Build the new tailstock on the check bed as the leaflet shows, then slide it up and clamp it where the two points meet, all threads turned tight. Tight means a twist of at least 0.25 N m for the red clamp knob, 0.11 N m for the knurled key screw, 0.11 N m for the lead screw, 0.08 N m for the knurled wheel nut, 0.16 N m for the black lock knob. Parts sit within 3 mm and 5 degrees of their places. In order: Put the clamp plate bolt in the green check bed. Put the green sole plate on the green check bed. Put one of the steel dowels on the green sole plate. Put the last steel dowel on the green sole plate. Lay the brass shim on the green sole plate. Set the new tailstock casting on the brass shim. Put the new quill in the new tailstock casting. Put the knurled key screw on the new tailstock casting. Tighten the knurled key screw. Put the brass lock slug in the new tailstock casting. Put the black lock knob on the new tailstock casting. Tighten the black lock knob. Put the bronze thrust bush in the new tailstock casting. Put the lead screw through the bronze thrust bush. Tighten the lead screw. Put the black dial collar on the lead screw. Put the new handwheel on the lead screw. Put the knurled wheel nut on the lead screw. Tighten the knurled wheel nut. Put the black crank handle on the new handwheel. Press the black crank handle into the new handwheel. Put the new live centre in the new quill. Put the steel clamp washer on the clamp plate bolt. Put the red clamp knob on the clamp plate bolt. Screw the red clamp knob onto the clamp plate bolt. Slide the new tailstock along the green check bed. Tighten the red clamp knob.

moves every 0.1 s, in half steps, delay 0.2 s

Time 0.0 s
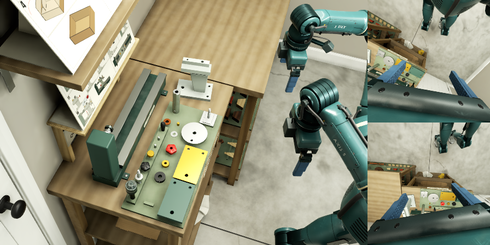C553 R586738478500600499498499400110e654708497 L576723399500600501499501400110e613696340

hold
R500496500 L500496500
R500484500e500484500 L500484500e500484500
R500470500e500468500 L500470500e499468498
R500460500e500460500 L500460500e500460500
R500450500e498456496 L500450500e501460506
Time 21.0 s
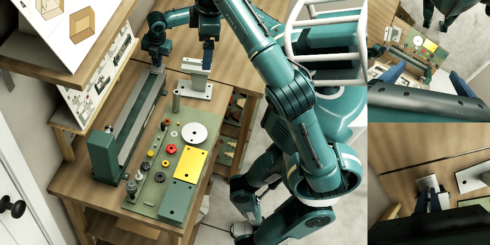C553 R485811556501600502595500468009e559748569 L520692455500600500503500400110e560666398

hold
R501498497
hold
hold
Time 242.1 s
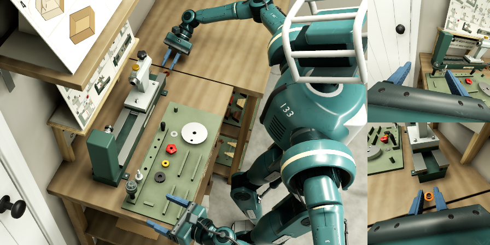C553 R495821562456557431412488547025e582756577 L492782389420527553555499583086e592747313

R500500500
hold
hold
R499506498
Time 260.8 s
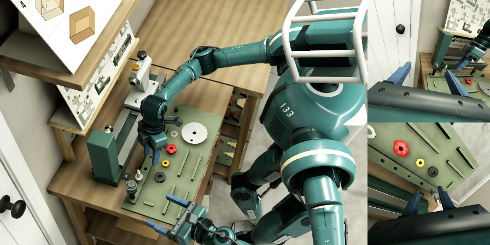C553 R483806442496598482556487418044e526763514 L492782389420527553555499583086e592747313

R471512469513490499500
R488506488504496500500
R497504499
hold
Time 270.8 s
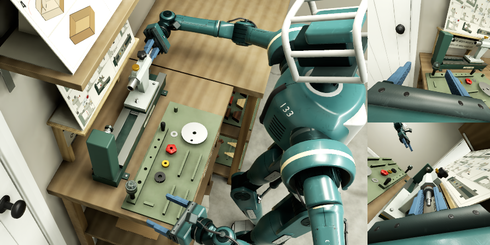C553 R477778531468500405444419519024e567773563 L492782389420527553555499583086e592747313

R500496496464496396500e496502495
R500496496464496396500
R500498496462498396500e498504496
R500498496464498396500
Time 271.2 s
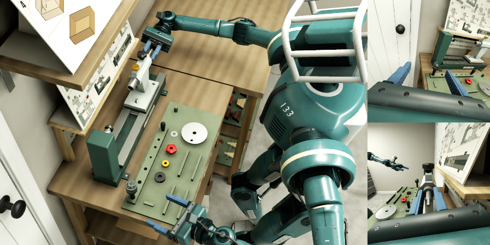C553 R477778531468500405406490532025e567773564 L492782389420527553555499583086e592747313

R500496496464498396500e499502498
R500498496466498404500
R500498496478498440500
R500498496492498477500
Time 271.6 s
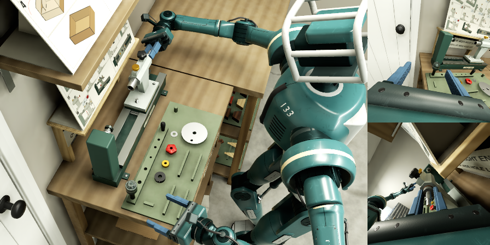C553 R478778531468500405430567524024e568773564 L492782389420527553555499583086e592747313

hold
hold
R500500500500500500500
hold
hold
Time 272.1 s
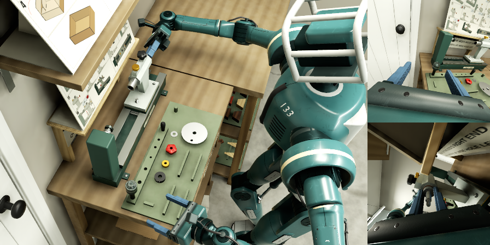C553 R478778531468499405451585516024e568772564 L492782389420527553555499583086e592747313

hold
R499498498514498542510
R500498496529498584508
R500498496533500597500
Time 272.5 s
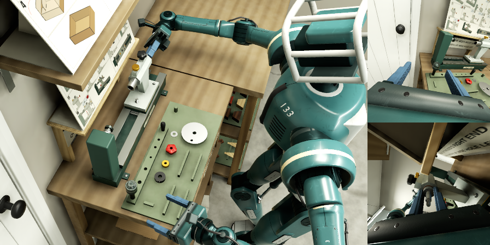C553 R478778531468499405447583518024e568773564 L492782389420527553555499583086e592747313

R500500500533502597500
R501500502533500597500
R500500500533500599500
R500500500533500599500e495510489
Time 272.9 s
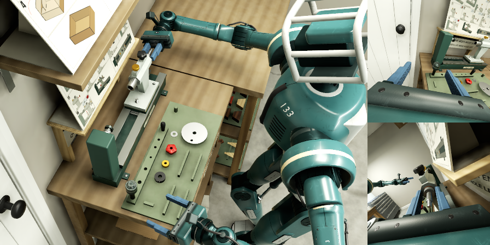C553 R478778531468499405407520531032e567776561 L492782389420527553555499583086e592747313

R500500500533500597500
R500500500533500597500
R500500500533502599500
R500500500533502599500
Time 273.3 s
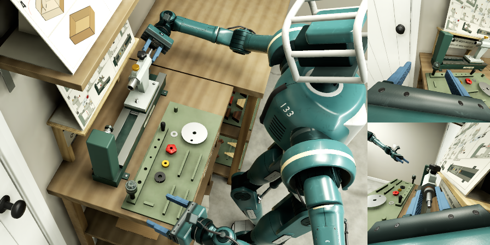C553 R478778530469499405422444526032e566779558 L492782389420527553555499583086e592747313

R500500500533500597500
R500500500533500597500e493506490
R500500500533500597500
R500500500533502597500
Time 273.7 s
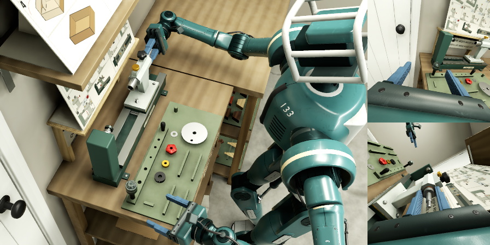C553 R478778531468499405484402506032e564782555 L492782389420527553555499583086e592747313

R498500501533502599500
R500500500533500599500
R500498500533500599500
R500500500534502596500
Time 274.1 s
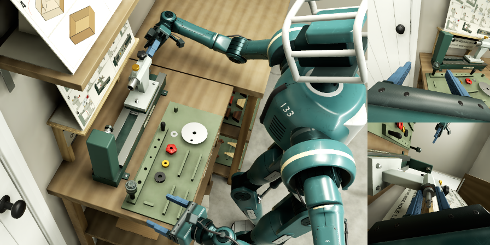C553 R478778531468499405555419483032e563784552 L492782389420527553555499583086e592747313

R500500500533502597500e498504495
R500500500533500597500
R500500500529500584485
R500500500506500513500
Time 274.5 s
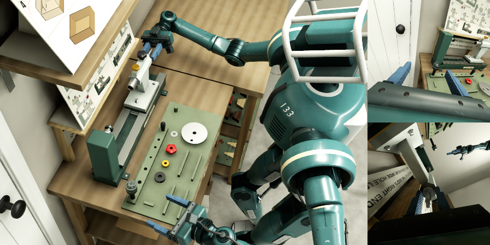C553 R478778531469499405594484469032e562785549 L492782389420527553555499583086e592747313

R500500500479500437500
R500500500467500403500
R500500500466498395500
R502500499464498396500
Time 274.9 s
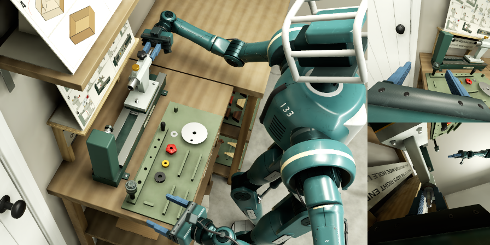C553 R477778531468499405592476470025e561785549 L492782389420527553555499583086e592747313

R502500499465500397490e512492517
R502498499465498397500
R502498499464498396500
R502498499464498396500
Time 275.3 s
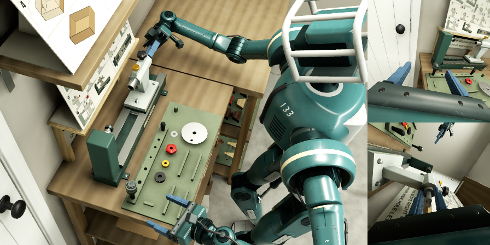C553 R477778531468499405545412486025e563784552 L492782389420527553555499583086e592747313

R502498499465498397500
R502498499465498397500
R502498499464498396500e506486519
R502498499464496396500
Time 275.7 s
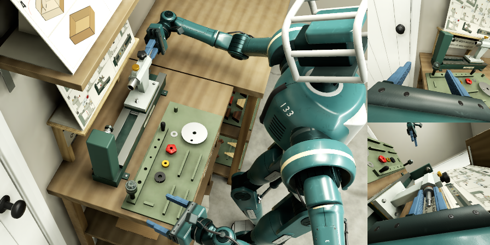C553 R477778531468499405468406512025e565782555 L492782389420527553555499583086e592747313

R501498497465496397500
R501498497465498397500
R501498497465498397500
R501498497465498397500
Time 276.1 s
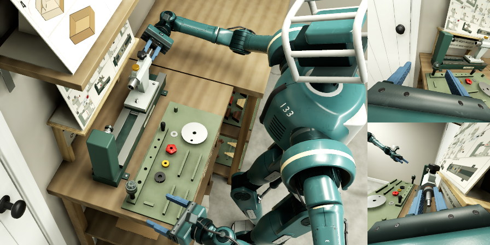C553 R477778531468499405412463530025e566779558 L492782389420527553555499583086e592747313

R501498497464496396500e503480516
R501498497464496396500
R501498497465498397500
R501498497465498397500
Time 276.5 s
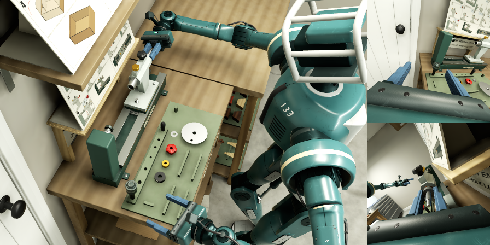C553 R477778531468499405415544529025e567776561 L492782389420527553555499583086e592747313

R501500497466498404500
R501500497478498442500
R501498497494498481500
R501498497498498496500
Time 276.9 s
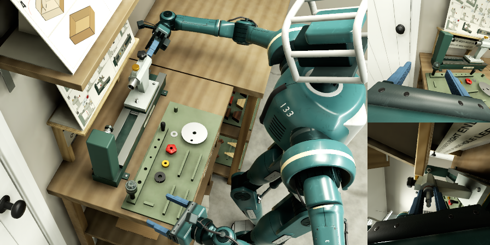C553 R477778531467499405467594510025e568773564 L492782389420527553555499583086e592747313

hold
hold
R501498497514498546510
R501498497529500590508
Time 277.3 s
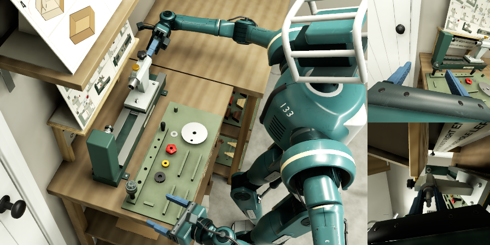C553 R477778531468500405471595509025e568772564 L492782389420527553555499583086e592747313

R501498497533500603500e497512488
R501502502536500604500
R499502503536500604500
R500502500535500603500
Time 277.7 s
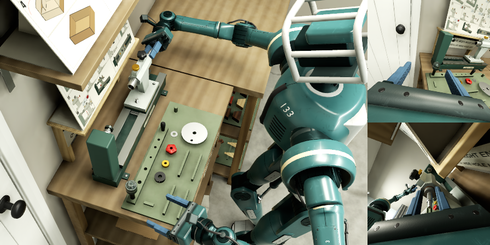C553 R478777530468499405421556526033e567774563 L492782389420527553555499583086e592747313

R500500500535502603500
R500500500533502603500
R500500500533500603500
R500502500535500603500e495508489
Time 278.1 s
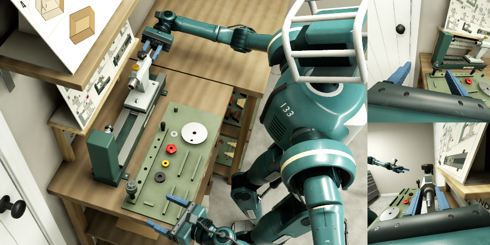C553 R478778531468499405408476531033e566778559 L492782389420527553555499583086e592747313

R500500500536502604500
R501500502535502603500
R500500500535500603500
R500500500535500603500
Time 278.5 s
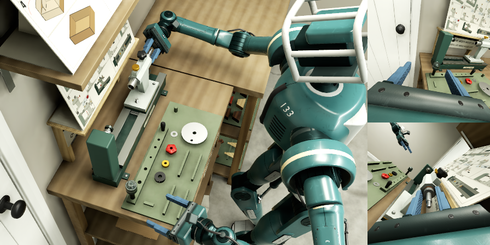C553 R478778531468499405456412516033e565781556 L492782389420527553555499583086e592747313

R500500500535502603500
R500500500535502603500
R500500500535500603500e494504492
R498500501536500604500
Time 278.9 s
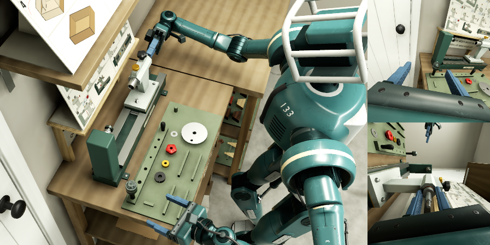C553 R478778531468499405532406490033e564783553 L492782389420527553555499583086e592747313

R501500502536502604500
R500500500535502603500
R500500500535500603500
R500500500531500589485
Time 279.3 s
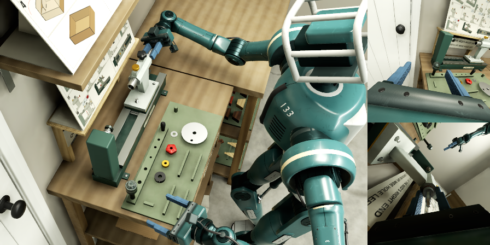C553 R478778531468499405588462471033e562785550 L492782389420527553555499583086e592747313

R500500500505500515500
R500498500479500437500
R500500500467500401500e510494517
R502500499464498396500
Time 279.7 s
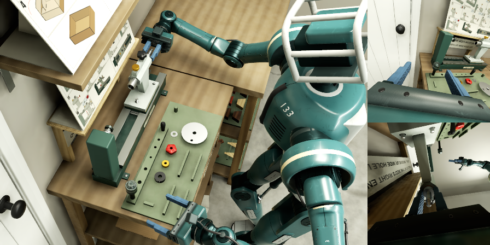C553 R477778531469499405595496469025e561786548 L492782389420527553555499583086e592747313

R502500499464498396500
R502500499464498396490
R502500499465498397500
R502500499465496397500
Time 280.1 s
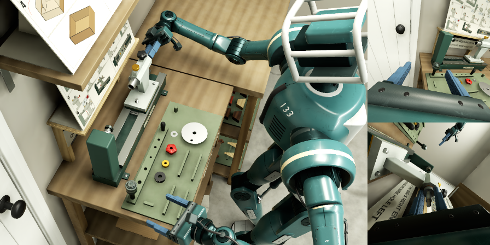C553 R477778531468499405561423480025e563784551 L492782389420527553555499583086e592747313

R502500499464496396500
R502498499465498397500e508486518
R502498499465498397500
R502498499464498396500
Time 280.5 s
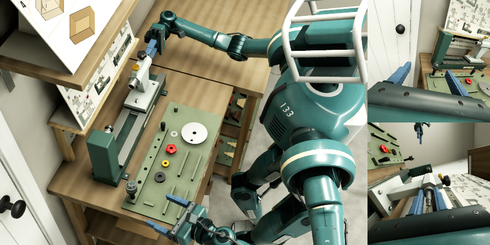C553 R477778531468499405487401505024e564783554 L492782389420527553555499583086e592747313

R502498499464498396500
R502498499465498397500
R502498499465496397500
R502498499465496397500e503482516
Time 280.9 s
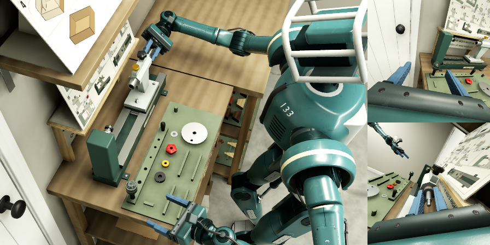C553 R477778531467499405422444527024e566780557 L492782389420527553555499583086e592747313

R502498499465498397500
R501498497464498396500
R501498497465498397500
R501498497465498397500
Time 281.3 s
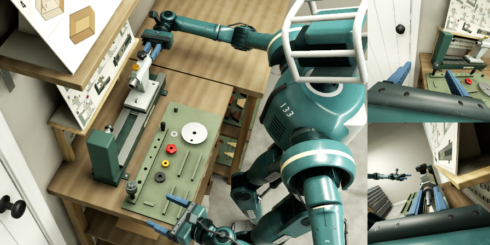C553 R477778531468499405408524531024e567777561 L492782389420527553555499583086e592747313

R501498497462496396500
R501498497466496404500e499480512
R501498497478498442500
hold
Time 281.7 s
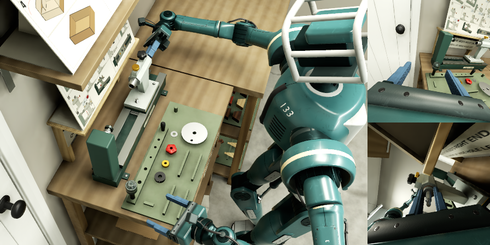C553 R477778531468499405455588515025e568774563 L492782389420527553555499583086e592747313

R501498497498498496500
hold
hold
R501498497514500546510
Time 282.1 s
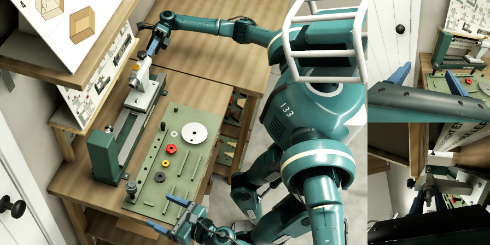C553 R478778531468500405471595509024e568772565 L492782389420527553555499583086e592747313

R501498497529500590508
R500500500535500603500
R499502503536500604500
R501502502535502603500
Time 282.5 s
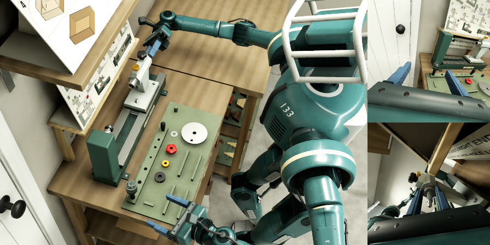C553 R478777531468499405434572521032e567773563 L492782389420527553555499583086e592747313

R500502500533502603500e497512488
R500500500533500603500
R500500500535500603500
R500500500535502603500
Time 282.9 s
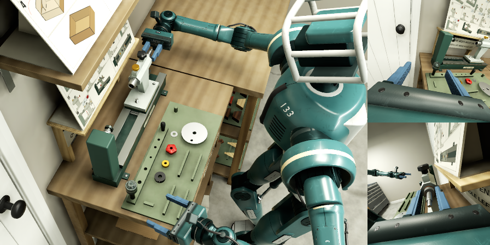C553 R478778531468499405405497532032e567777560 L492782389420527553555499583086e592747313

R500500500535502603500
R500500500536500604500
R500500500536500604500
R500500500535502603500e496510491
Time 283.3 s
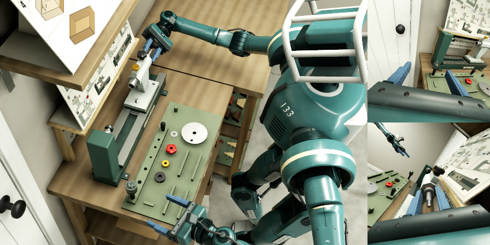C553 R478778531468499405439424521032e565780557 L492782389420527553555499583086e592747313

R500500500535502603500
R500500500535500603500
R500500500535500603500
R500500500535502603500
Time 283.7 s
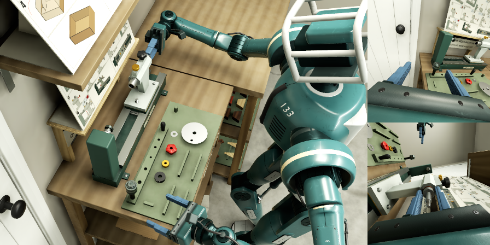C553 R478778531468499405513401497032e564783554 L492782389420527553555499583086e592747313

R500500500536502604500
R500500500536500604500e494504492
R498500501531500589485
R500500500505500515500
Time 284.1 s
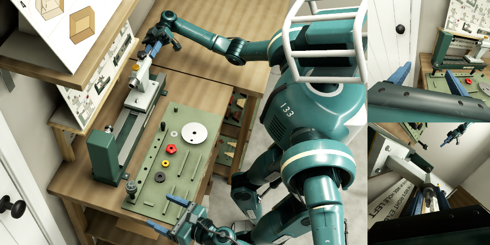C553 R478778531468499405579444474032e562785550 L492782389420527553555499583086e592747313

R500500500479500437500
R502500499467498403500
R502500499464498396500
R502500499464498396500
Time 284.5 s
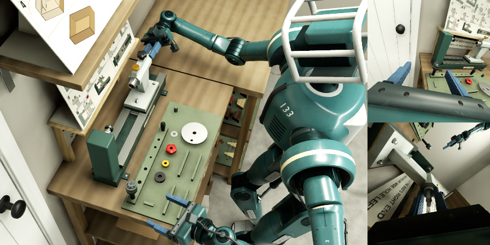C553 R477778531468499405575439475025e562785550 L492782389420527553555499583086e592747313

R502500499464498396490e510488517
R502500499464498396500
R502498499464496396500
R504498498465496397500
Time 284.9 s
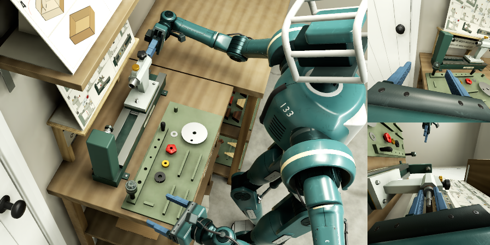C553 R477778531468499405507400499024e564783553 L492782389420527553555499583086e592747313

R503498497465498397500
R501498497465498397500
R501498497465498397500
R501498497464498396500e506482519
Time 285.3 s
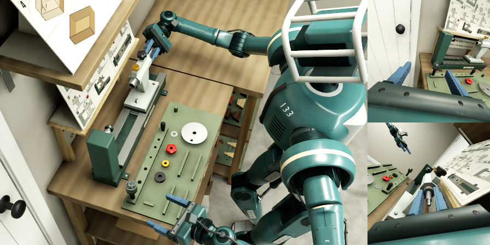C553 R477778531468499405435428523024e565781556 L492782389420527553555499583086e592747313

R501498497464496396500
R501498497465496397500
R501498497465498397500
R501498497465498397500
